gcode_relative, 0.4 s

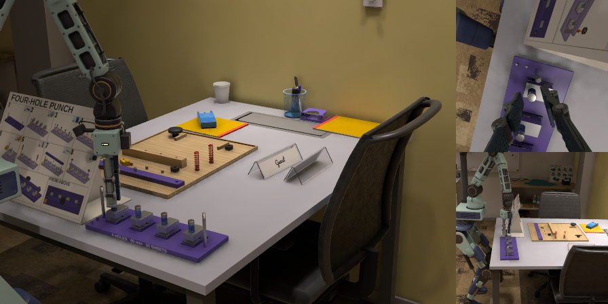R 306 -182 86, -2 0 -100, 80 60 -2, 34. Base. Camera -712 -1403 762, 72 60 -34, 63 -78 -2

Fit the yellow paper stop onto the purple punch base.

G91 G1 X0.1 Y0.0 Z14.8
